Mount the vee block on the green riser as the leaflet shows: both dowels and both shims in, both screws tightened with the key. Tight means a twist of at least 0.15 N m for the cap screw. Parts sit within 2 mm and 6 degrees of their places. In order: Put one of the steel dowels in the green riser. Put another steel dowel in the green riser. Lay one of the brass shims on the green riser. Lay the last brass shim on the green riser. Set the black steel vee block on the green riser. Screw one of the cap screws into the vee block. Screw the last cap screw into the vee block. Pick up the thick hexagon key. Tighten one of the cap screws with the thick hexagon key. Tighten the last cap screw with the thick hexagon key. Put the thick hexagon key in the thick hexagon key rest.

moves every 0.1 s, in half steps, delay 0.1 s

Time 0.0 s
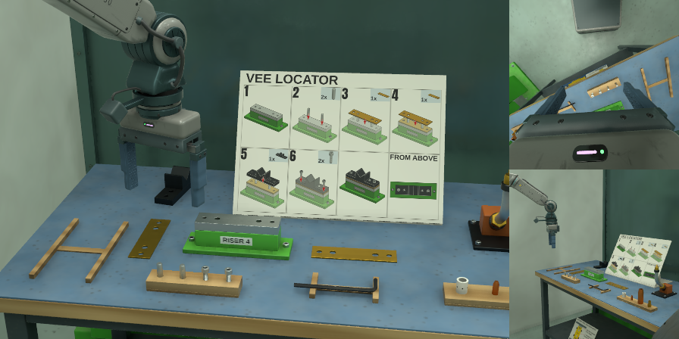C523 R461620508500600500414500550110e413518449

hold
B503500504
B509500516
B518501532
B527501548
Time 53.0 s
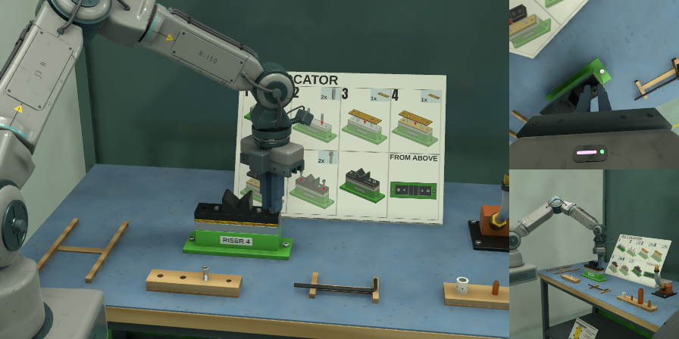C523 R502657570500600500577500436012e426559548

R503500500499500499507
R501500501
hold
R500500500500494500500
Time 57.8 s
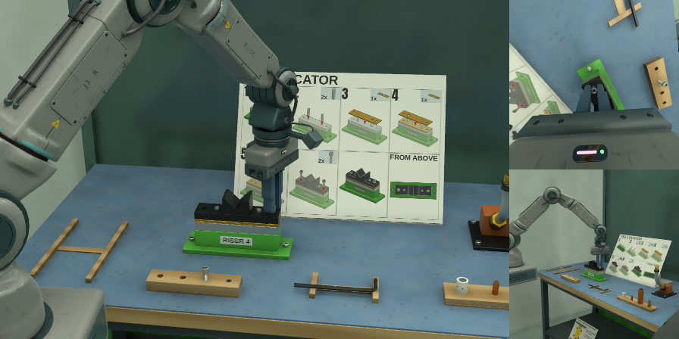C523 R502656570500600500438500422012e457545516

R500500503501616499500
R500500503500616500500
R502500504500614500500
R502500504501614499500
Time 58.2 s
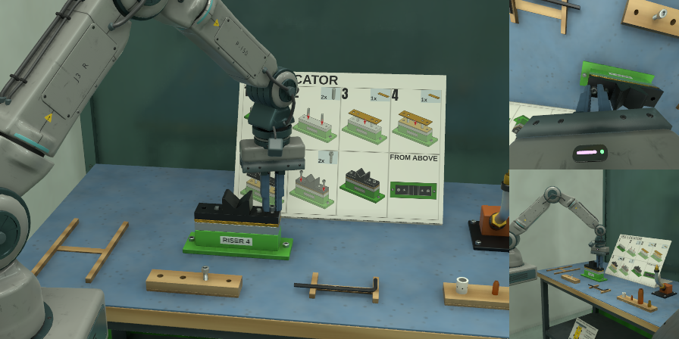C523 R502656570499600500400499508012e450545523

R502500504501614499500
R503500503500614497500
R503500503500614497500
R503500503501614499500
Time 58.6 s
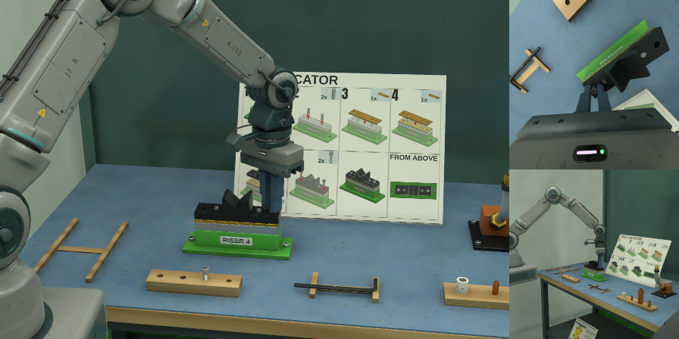C523 R502656570499600500433500574012e445546527

R503500503501616499500
R503500503501616499500
R503500503500614497500
R503500503500614497500
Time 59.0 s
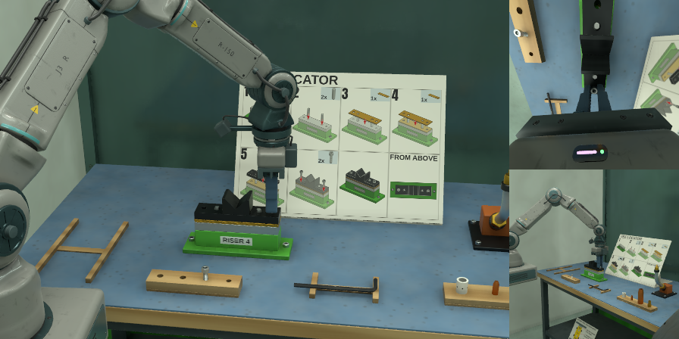C523 R502656570499600500514500599012e440548533

R503500503501614499500
R503500500501614499500
R503500500500614497500
R503500500500614497500
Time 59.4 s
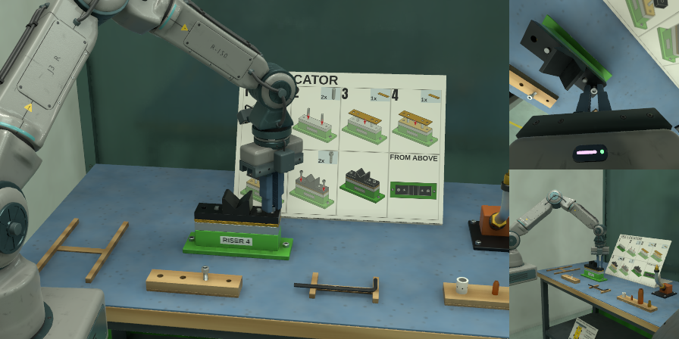C523 R502656570499600500585501553012e434551539

R503500500501614499500
R501500501501612499500
R501500501500600497500
R501500501500582497500e479524524
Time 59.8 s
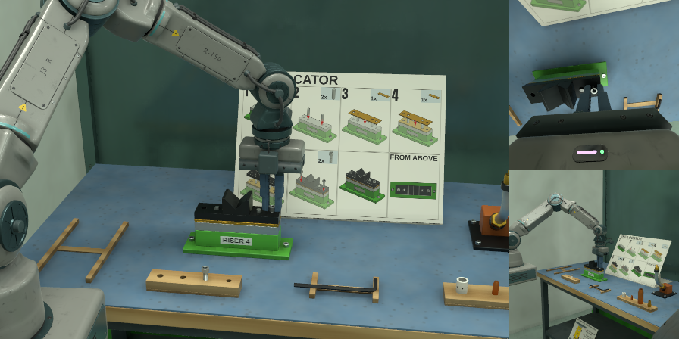C523 R502657570499600500596501471012e429556545

R501500501500548500500
R501500501500516500500
hold
hold
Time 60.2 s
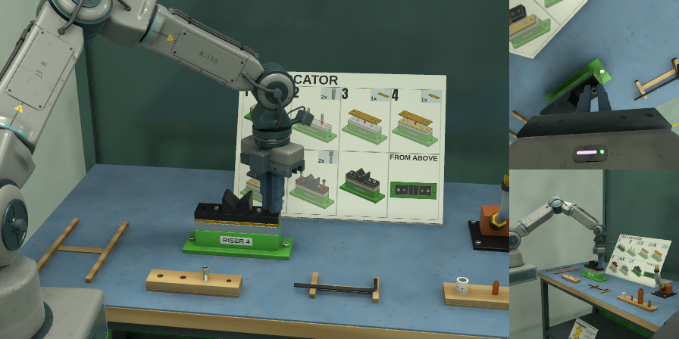C523 R502657570500600500577500436012e426559548

R500500500501498499510
R500500500501498499507
R500500500
hold
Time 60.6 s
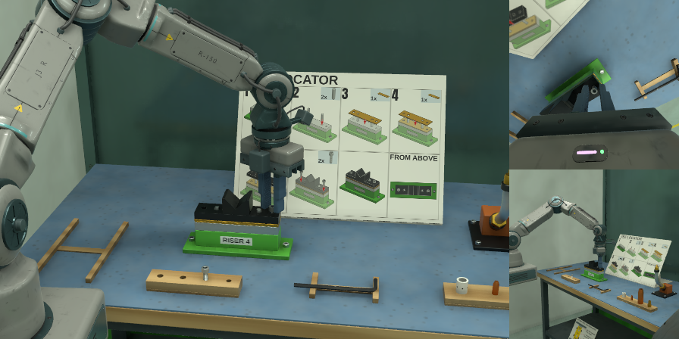C523 R502657570500600500577500436019e426559548

R500500500499482501500
R500498500499450501500
R500498500500420500500
R500498497500398500500
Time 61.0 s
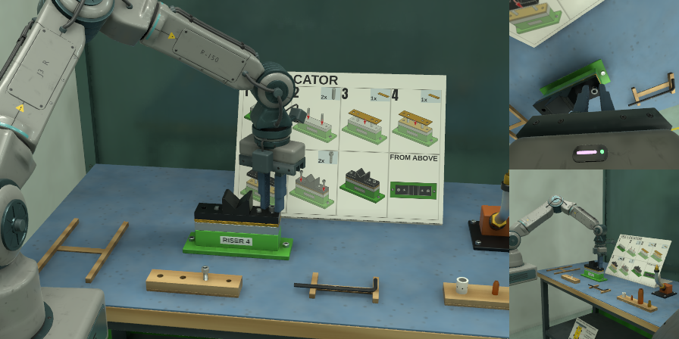C523 R502656570500600500591500458019e427558547

R500498500500388500500
R500500500500386500500
R500500500500384500500
R500498500499384501500
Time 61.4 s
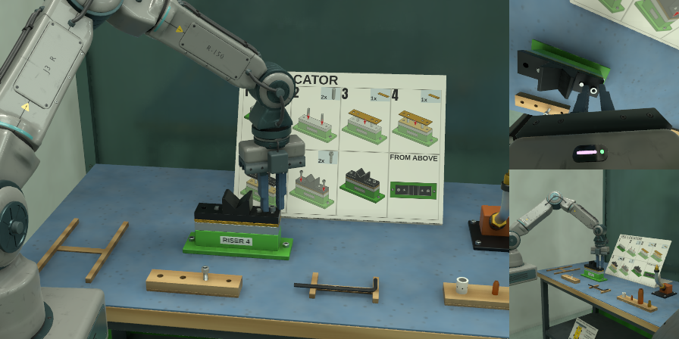C523 R502656570500600500592500540019e432552541

R500498500499386501500
R500500500500386500500
R500500500500384500500
R500500500500384500500
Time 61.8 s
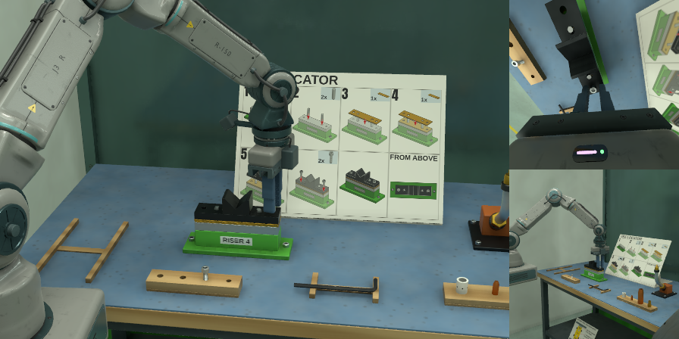C523 R502656570500600500528500596019e438548535

R500500500499386501500
R500500500499386501500
R500500500500386500500
R500500500500386500500e521494476
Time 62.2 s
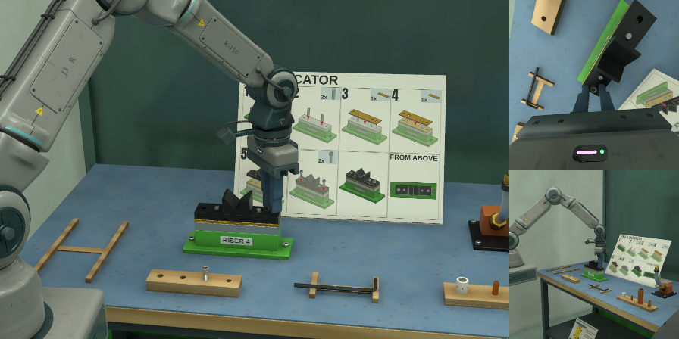C523 R502656570500600500445500583019e444546529

R500498500500384500500
R500500500499384501500
R500500497499386501500
R500500500500386500500
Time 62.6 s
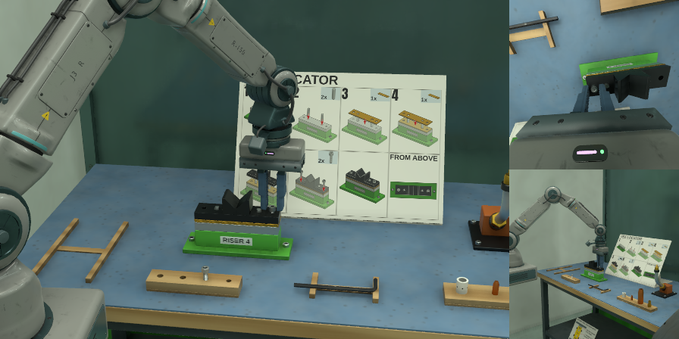C523 R502656570500600500400500500019e451545522

R499500501500386500500
R500500500500386500500
R500500500499384501500
R499500499499384501500
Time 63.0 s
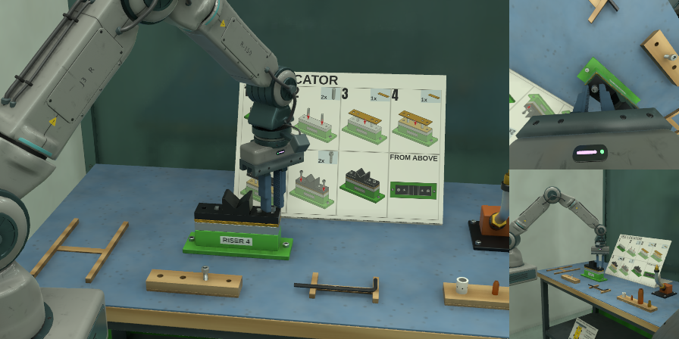C523 R502656570500600500428500431019e455545517

R500500500501386501500
R500500500501386501500
R499500499500386500500
R500502500500384500500
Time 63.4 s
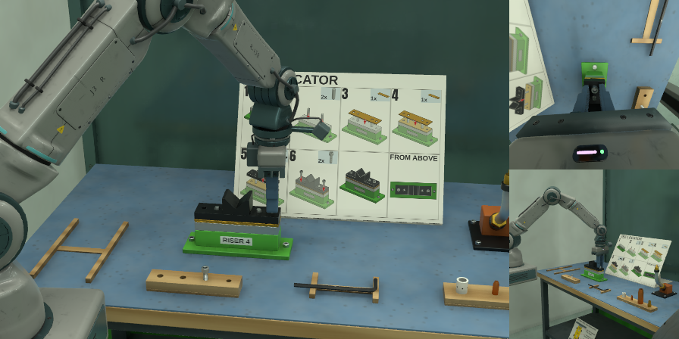C523 R502656570500600500506500400019e462546511

R500502500500392500500
R500502500500408500500
R499500501500436500481
R500500500500470500500
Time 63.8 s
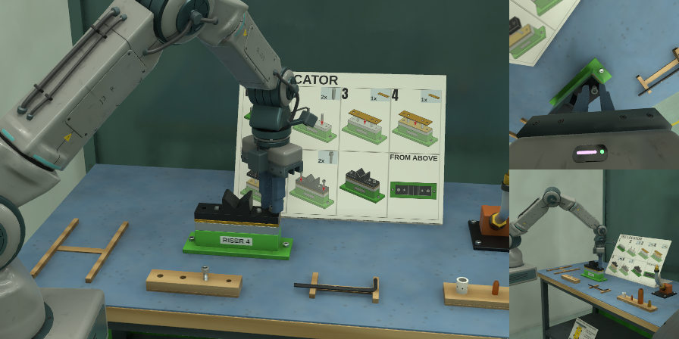C523 R502656570501600500573500431016e467548506

R499500501
hold
R499500501501520501500
R499500501501552501500
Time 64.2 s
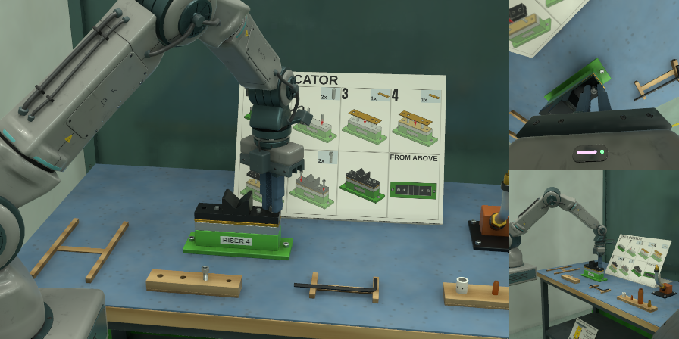C523 R502656570501600500577499436012e468548506

R499500501500580500500
R499500501500602500500
R499500501500612500500
R499500501500614500500
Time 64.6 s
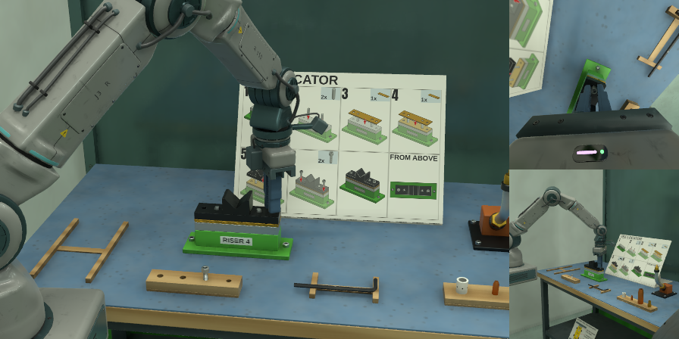C523 R502656570500600500512500401012e463546510

R499500501500616500500
R499500501500616500500
R500500503499616499500
R500500503499616499500
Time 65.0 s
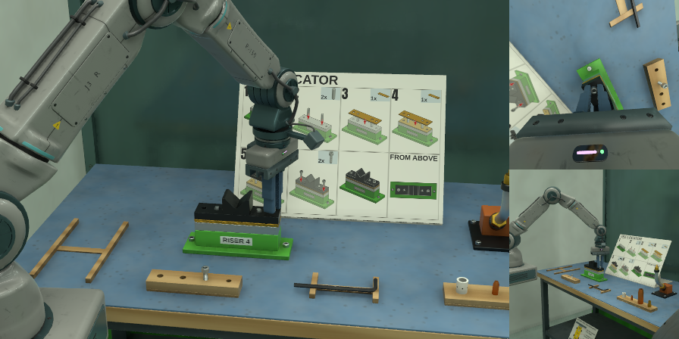C523 R502656570499600500440500420012e459545514

R500500503501614499500
R500500503501614499500
R500500503501616499500
R502500504501616499500
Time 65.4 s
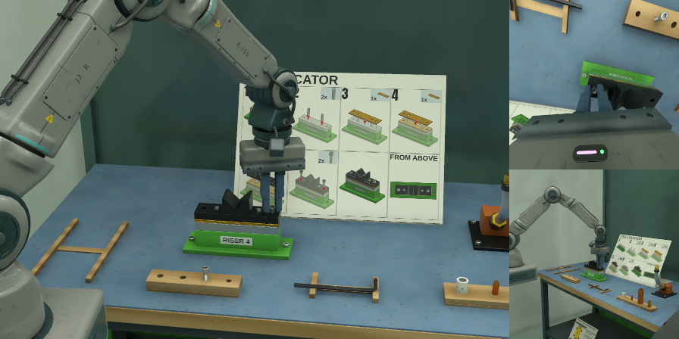C523 R502656570499600500400499495012e453545520

R502500504501616499500
R502500504501616499500
R502500504501616499500
R503500503501616499500
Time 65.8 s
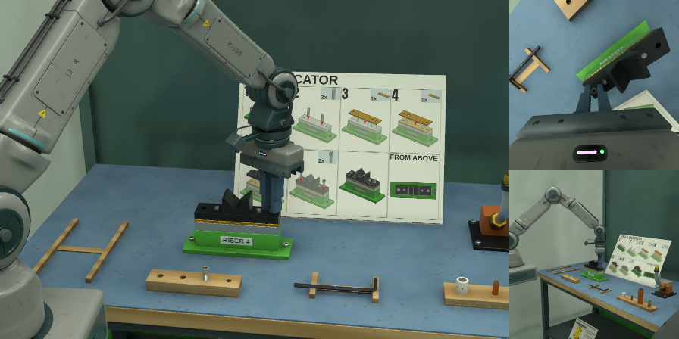C523 R502656570499600500432500573012e447545526

R503500503500616497500
R503500503500614497500
R503500503501614499500
R503500503501616499500
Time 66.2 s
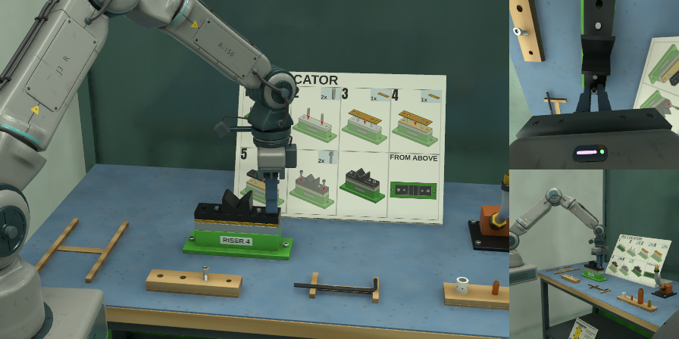C523 R502657570500600500512500599012e441547532

R503500503501616499500
R504500501501616499500
R503500500500616497500
R503500500500616497500
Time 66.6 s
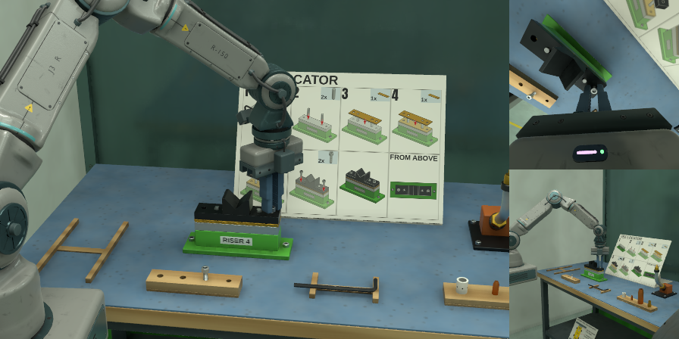C523 R502657570499600500584501554012e435551538

R503500500500616497500
R503500500501614499500
R501500501501606499500
R500500500500594497500
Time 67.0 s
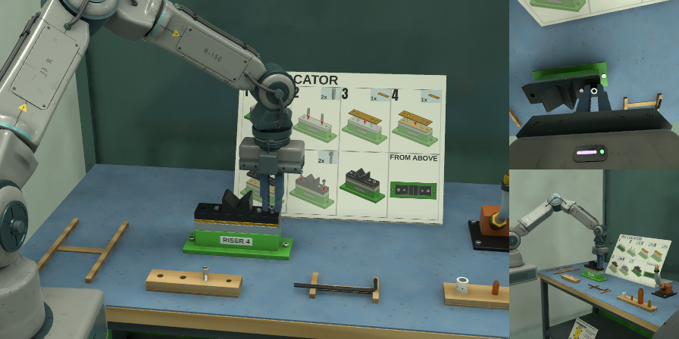C523 R502657570500600500592501462012e429556545

R500500500499566499500
R500498500500530500500
hold
hold
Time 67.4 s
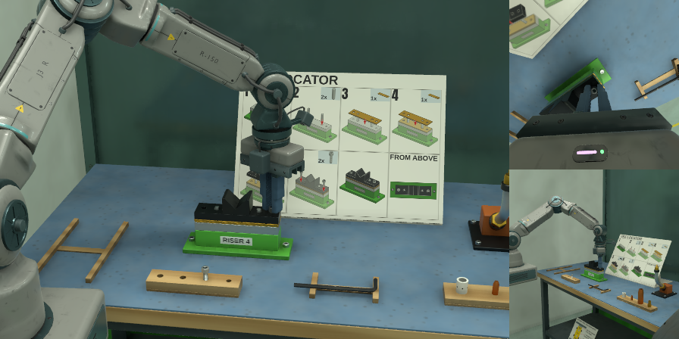C523 R502657570500600500577500436012e427558547

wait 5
R500498500500500500510
R500498500500500500507
R500498500
hold
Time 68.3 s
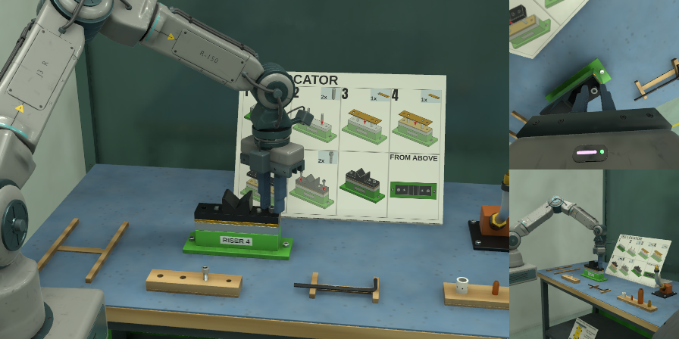C523 R502657570500600500577500436019e427558547

R500498500500482500500
R500496500500448500500
R500496500500418500500
R500498500500398500500
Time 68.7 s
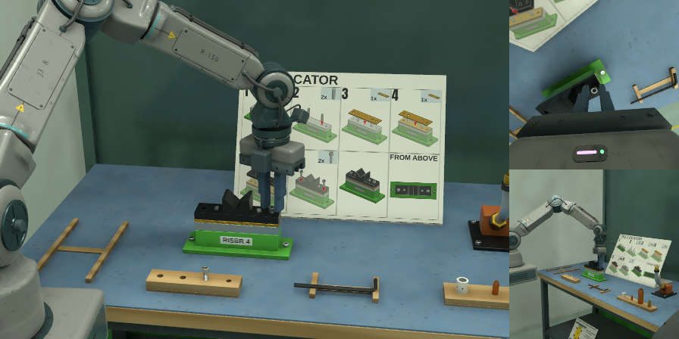C523 R502656570500600500587500451019e428557546

R499500499500388500500
R500498500500386500500
R500498500499384501500
R500500500499384501500
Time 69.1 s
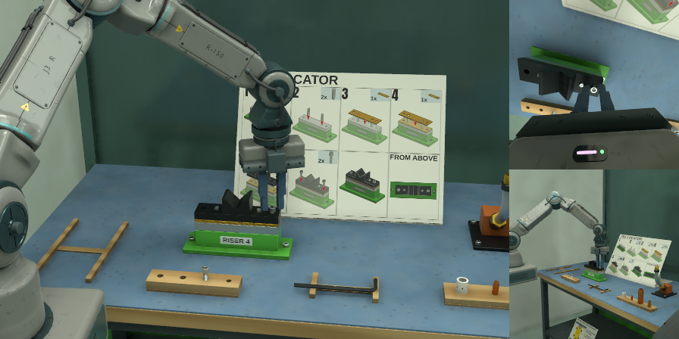C523 R502656570500600500595500530019e433551540

R500500500500384500500
R500500500500384500500
R500500500500386500500
R500500500499386501500
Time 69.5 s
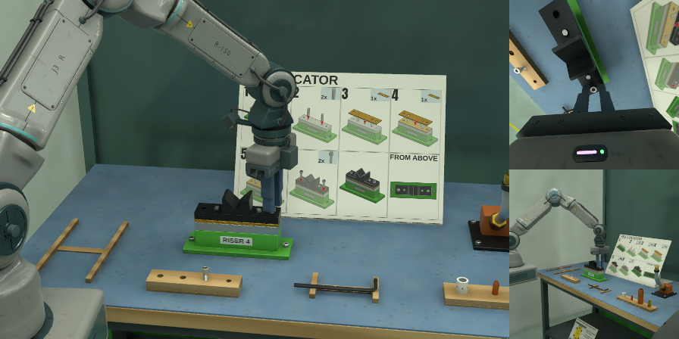C523 R502656570500600500537500593019e439548534

R500498500499384501500
R500500500500384500500
R500500500500384500500
R500498500499384501500
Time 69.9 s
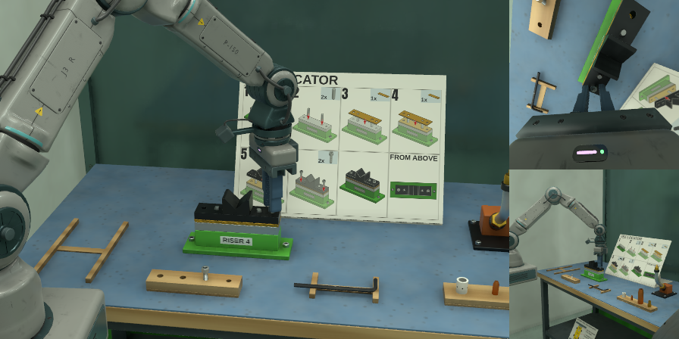C523 R502656570500600500453500588019e445545528

R500500500499386501500
R500500500500386500500
R500500500500384500500e520498478
R500500500500384500500
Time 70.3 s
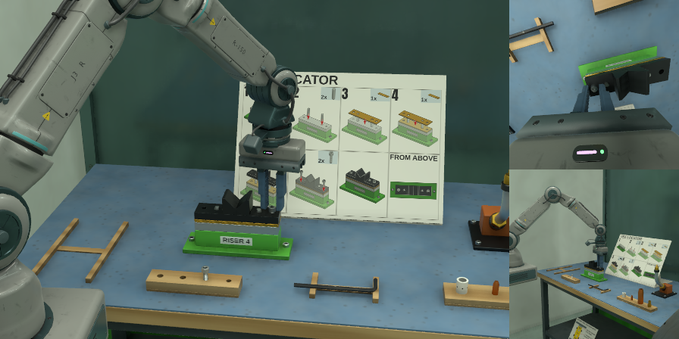C523 R502655570500600500400500509019e452544521

R499500501499384501500
R499500499499386501500
R499500499501386501500
R499500499501384501500
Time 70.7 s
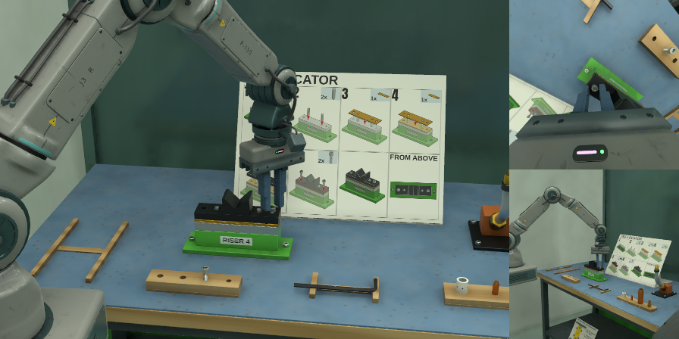C523 R502655570500600500422500437019e456545517

R500500500500384500500
R500502500500384500500
R500500500500384500500
R500500500500386500500
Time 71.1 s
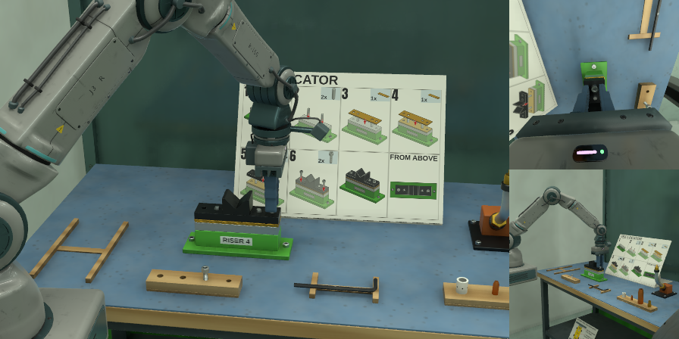C523 R502656570500600500510500400019e463546509

R500500500500394500500
R500502500499406501500
R500500500499434501481
R499500501500470500500
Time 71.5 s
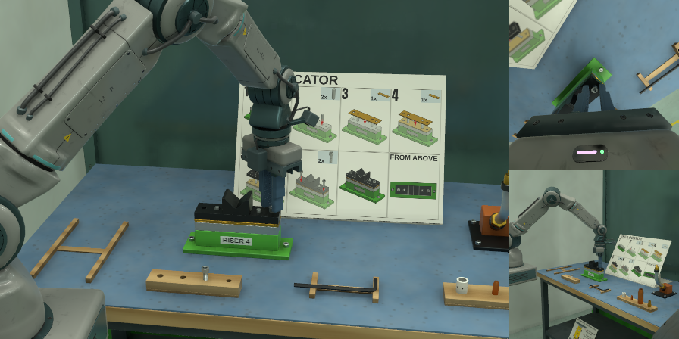C523 R502655570500600499575499434019e468549505

hold
hold
R499500501501520501500
R499500501500552500500
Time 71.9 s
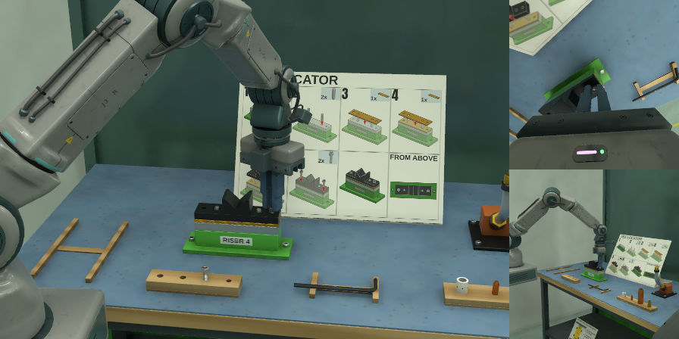C523 R502655570500600499580499440011e468549505

R499500501500582500500
R499500501500602500500
R499500501501612499500
R499500501501616499500
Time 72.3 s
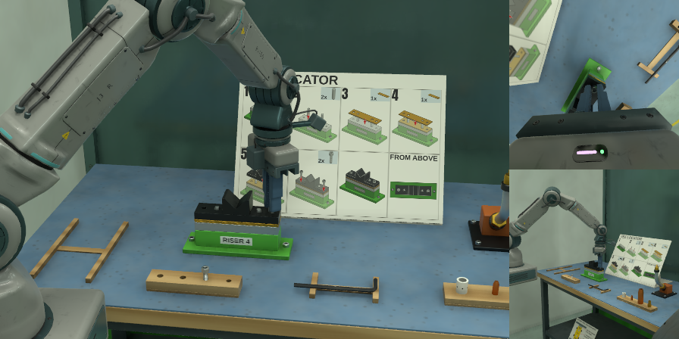C523 R502655570500600500525500403011e463546510

R499500501500618500500
R499500501500616500500
R499500501500616500500
R499500504500618500500
